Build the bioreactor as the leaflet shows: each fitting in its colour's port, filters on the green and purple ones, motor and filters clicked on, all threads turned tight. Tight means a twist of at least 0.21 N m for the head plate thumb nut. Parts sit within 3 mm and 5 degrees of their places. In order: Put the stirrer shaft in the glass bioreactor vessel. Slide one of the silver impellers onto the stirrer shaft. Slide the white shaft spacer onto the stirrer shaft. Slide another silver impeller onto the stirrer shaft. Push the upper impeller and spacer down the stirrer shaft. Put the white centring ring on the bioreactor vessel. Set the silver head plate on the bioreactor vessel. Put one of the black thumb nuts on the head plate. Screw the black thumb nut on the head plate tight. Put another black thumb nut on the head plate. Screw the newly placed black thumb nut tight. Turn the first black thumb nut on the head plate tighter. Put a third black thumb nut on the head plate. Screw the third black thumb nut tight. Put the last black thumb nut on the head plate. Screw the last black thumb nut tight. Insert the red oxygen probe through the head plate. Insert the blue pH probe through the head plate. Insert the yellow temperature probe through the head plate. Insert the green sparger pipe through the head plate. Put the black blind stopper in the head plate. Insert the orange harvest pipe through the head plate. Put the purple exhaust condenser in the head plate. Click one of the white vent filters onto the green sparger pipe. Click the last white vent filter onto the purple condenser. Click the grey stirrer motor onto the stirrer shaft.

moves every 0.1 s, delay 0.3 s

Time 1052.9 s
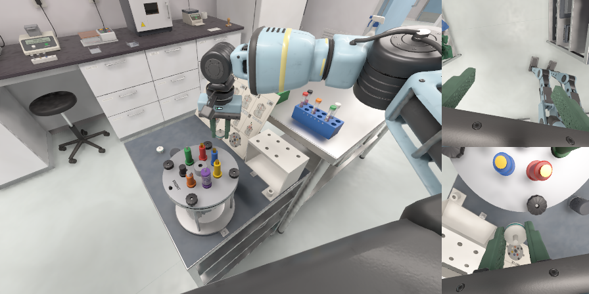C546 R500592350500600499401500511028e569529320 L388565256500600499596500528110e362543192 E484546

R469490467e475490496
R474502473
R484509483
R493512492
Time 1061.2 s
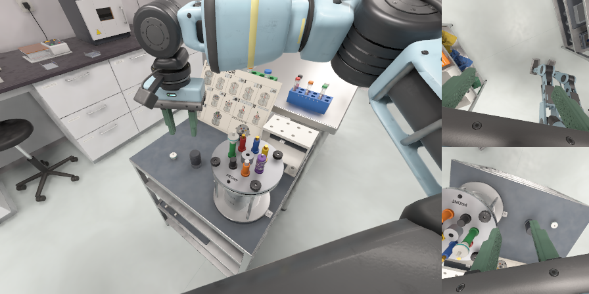C546 R480576332500600500401500511042e556521317 L388565256500600500596500528110e363543190 E484546

B522529480
B520526482
B515520486
B510514491
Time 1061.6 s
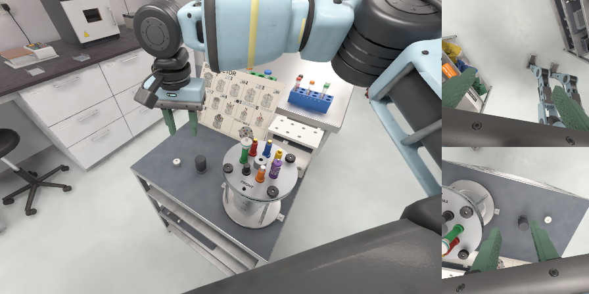C546 R481577332500600500401500511042e555521317 L388565256500600499596500528110e362543192 E484546

B504506496
B504504496
B511509491
B521517485
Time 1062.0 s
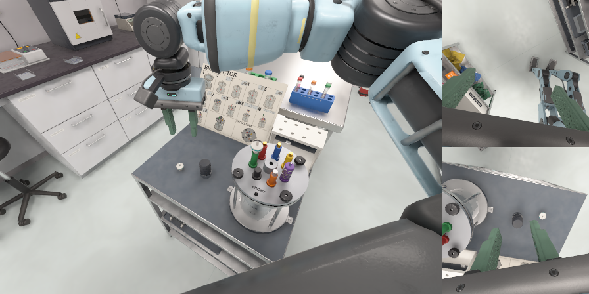C546 R481577332500600500401501511042e556521316 L388565256501600499596500528110e363543191 E484546

B530525479
B535529476
B536530475
B534528476
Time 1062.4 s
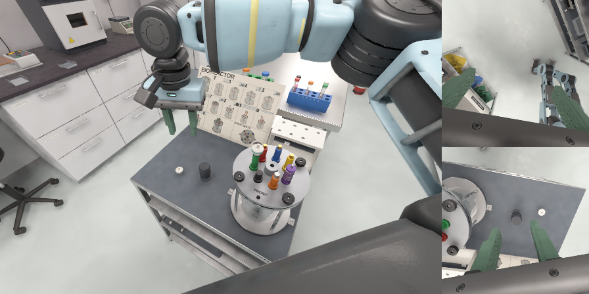C546 R480576333500600500401500511042e555521317 L388564256500600500596500528110e363543190 E484546

B529524479
B521518484
B512510491
hold
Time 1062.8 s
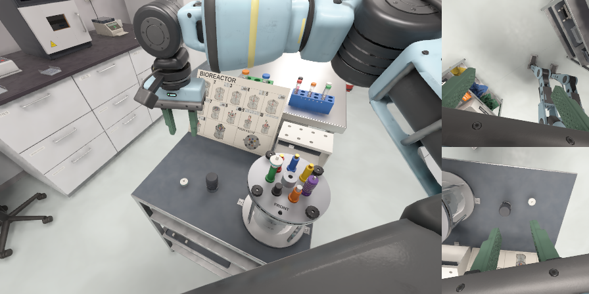C546 R481577332500600500401500511042e556521316 L388565256500600499596500528110e364543189 E484546

hold
hold
hold
hold
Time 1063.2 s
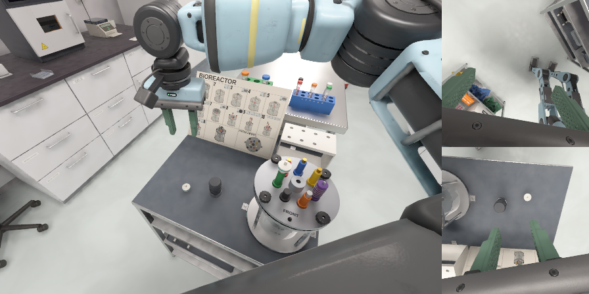C546 R481576332500600500401500511042e555521317 L388565256500600499596500528110e362543192 E484546

hold
hold
hold
hold
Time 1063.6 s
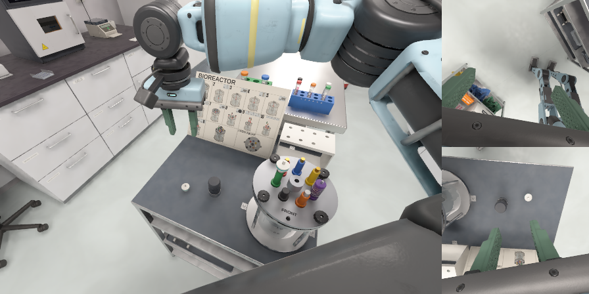C546 R481577332500600500401500511042e556521316 L388565256500600499596500528110e362543191 E484546

hold
R498507501500506500500
R497516503500513500500
R495527504500520500500
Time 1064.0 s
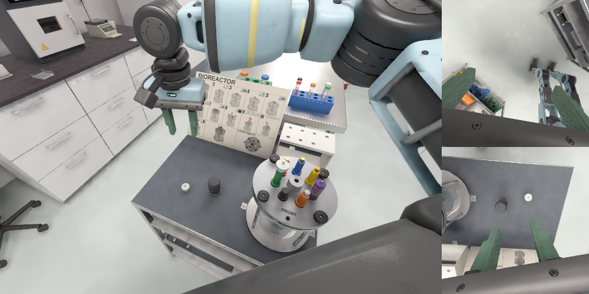C546 R481577332500600500401500511042e555521317 L388565256500600499596500528110e362543192 E484546

R494536505500526500500
R493544506500530500500e490517503
R492546507500532500500e487517502
R492548507500533500500e486521502
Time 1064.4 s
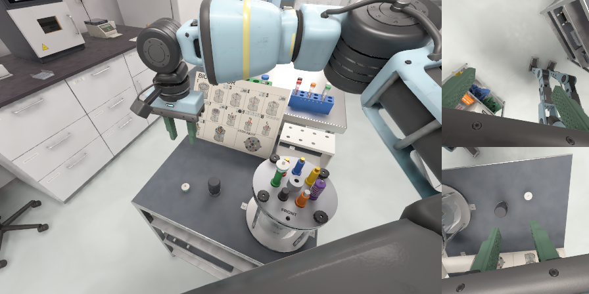C546 R479585334500600500406501534042e554524317 L388565256500600499596500528110e362543192 E484546

R492549507500533500500e486524501
R492549506500533500500e485525500
R493548506500533500500e485526499
R493551506500533500500e483529498
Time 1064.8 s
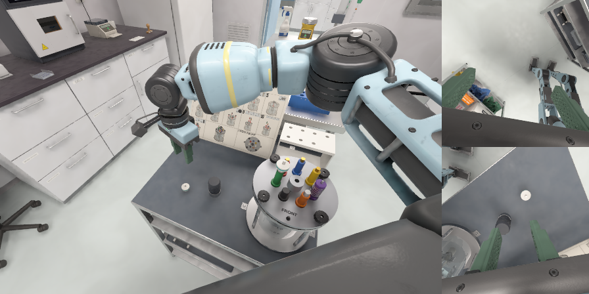C546 R476606337501600499433501574042e548533319 L388565256500600499596500528110e362543192 E484546

R492548507501532500500
R493543505501529500500
R494535505501524501500
R496525503500517501500
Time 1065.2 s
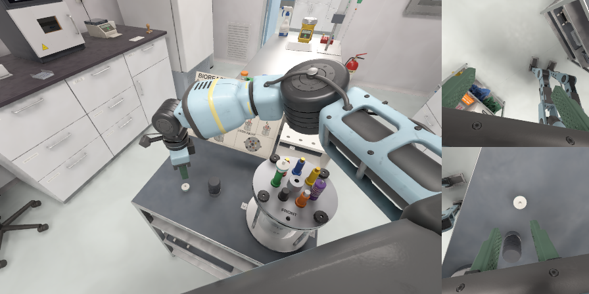C546 R472630340501600499483501599042e539548317 L388565256500600499596500528110e362543192 E484546

R498516502500510500500
R499507501
R500502500500501500500
hold
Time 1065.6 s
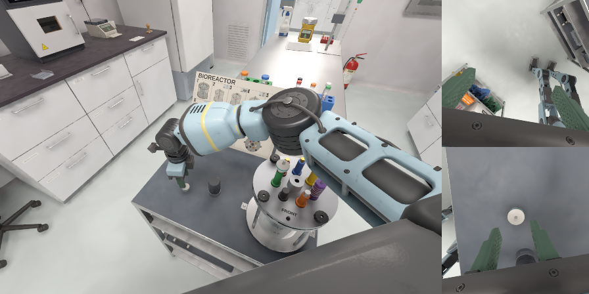C546 R470641341501600499509501600042e535556316 L388565256500600499596500528110e362543192 E484546

hold
R500506501
R499513501
R499521500e493511495
R499524500
